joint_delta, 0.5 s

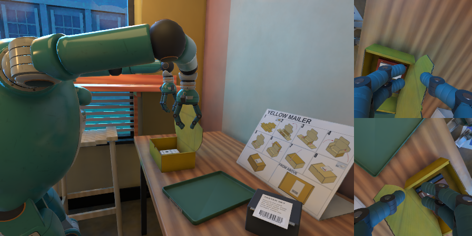R joints 101 59 -86 91 100 -80 -85, 520 -186 212, 3 1 -100, -73 68 -1, 23, tips 0 -20 145, 12 20 146, -12 20 146. L joints 98 40 -73 63 94 -86 -131, 602 113 228, 7 -7 -100, 99 10 6, 21, tips 0 19 145, 12 -19 146, -12 -19 146. Torso joints 473. Base. Camera 84 -851 401, 49 85 -20, 87 -50 3

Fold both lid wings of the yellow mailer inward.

R489526529475484523253501t500499501i500500500m500500500 L496494531442506519288504t500503501i500499501m500499501 B500500500
